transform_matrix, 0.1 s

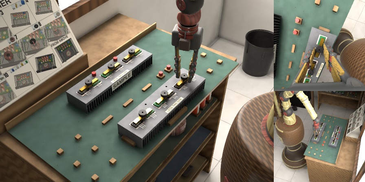R 197 -381 103, -1 0 -100, -82 57 1, 31. Base. Camera 616 502 890, -20 -72 -67, -96 28 -2
matrix: -0.573 -0.819 -0.012 0.197 -0.819 0.573 0.005 -0.381 0.003 0.012 -1.000 0.103; gripper: 0.031
base: 0.000 0.000 0.000

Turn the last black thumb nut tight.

matrix: -0.104 -0.995 -0.010 0.197 -0.995 0.104 0.007 -0.381 -0.006 0.011 -1.000 0.103
